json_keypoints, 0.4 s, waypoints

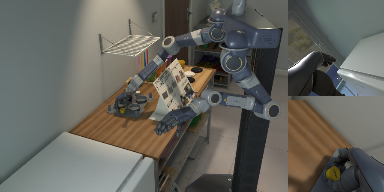R 667 -207 34, 0 0 -100, 98 -21 0, 29, tips 16 23 124, 24 67 125, 6 67 125, -10 43 56, -22 41 51. L 361 389 286, 43 25 -87, -75 -43 -50, 96, tips 15 12 123, 21 -106 124, 4 -106 125, -13 -107 122, -28 -104 102. Base. Camera 348 1377 1009, 9 -87 -48, -100 -8 -5
{"right": {"points": [666.9, -207.1, 154.0, 642.8, -202.0, 34.0, 690.6, -212.2, 33.9], "thumb": [15.9, 23.4, 124.2], "index": [24.3, 67.2, 125.3], "middle": [6.3, 67.3, 124.8], "ring": [-10.5, 43.2, 55.5], "little": [-21.9, 41.3, 50.8]}, "left": {"points": [308.7, 358.6, 390.2, 317.0, 363.7, 257.3, 404.2, 413.6, 315.3], "thumb": [15.0, 12.0, 123.1], "index": [21.1, -105.7, 124.2], "middle": [4.0, -106.2, 125.3], "ring": [-12.5, -106.9, 121.5], "little": [-28.1, -104.4, 102.2]}, "base": [0.0, 0.0, 0.000]}

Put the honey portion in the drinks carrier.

{"right": {"points": [666.9, -206.9, 154.2, 638.9, -200.9, 34.2, 694.6, -212.9, 34.2], "thumb": [16.1, 18.9, 124.3], "index": [24.5, 71.9, 125.6], "middle": [6.3, 71.9, 125.0], "ring": [-10.7, 43.5, 55.3], "little": [-21.5, 41.3, 50.8]}, "left": {"points": [308.6, 358.4, 390.3, 317.0, 363.5, 257.3, 404.2, 413.3, 315.4]}, "base": [0.3, 0.6, 0.000]}
